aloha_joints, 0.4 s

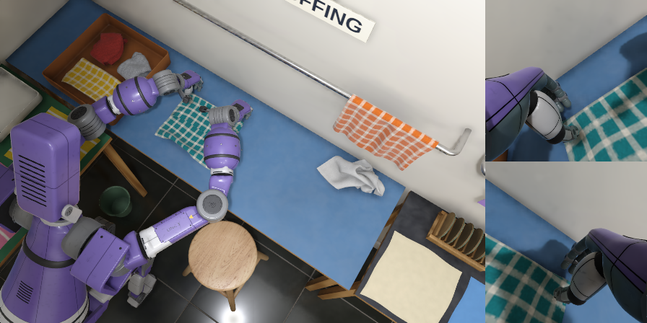R joints 127 37 -82 67 63 -66 39, 740 -231 812, 0 0 -100, 100 -9 0, 33, tips 15 23 124, 21 71 126, 4 71 126, -13 72 122. L joints 122 -2 -64 42 44 -71 36, 753 -32 811, 0 0 -100, -100 9 0, 34, tips 15 -23 124, 21 -72 125, 4 -72 125, -13 -71 121. Torso joints 218. Base. Camera 159 -567 2126, 31 17 -93, 49 -87 1
[2.127, -0.040, -1.121, 0.727, 0.770, -1.243, 0.634, 0.35, 0.015, -0.023, 0.124, 0.021, -0.072, 0.125, 0.004, -0.072, 0.125, -0.013, -0.071, 0.121, 2.211, 0.641, -1.425, 1.176, 1.104, -1.155, 0.680, 0.35, 0.015, 0.023, 0.124, 0.021, 0.071, 0.126, 0.004, 0.071, 0.126, -0.013, 0.072, 0.122, 0.218, 0.000, 0.000, 0.000]

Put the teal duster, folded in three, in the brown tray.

[2.128, -0.041, -1.158, 0.709, 0.796, -1.214, 0.640, 0.36, 0.015, -0.022, 0.124, 0.021, -0.071, 0.125, 0.004, -0.072, 0.126, -0.013, -0.071, 0.121, 2.197, 0.641, -1.430, 1.176, 1.095, -1.139, 0.688, 0.35, 0.015, 0.022, 0.124, 0.021, 0.071, 0.126, 0.004, 0.070, 0.125, -0.013, 0.072, 0.122, 0.218, 0.000, 0.000, 0.000]
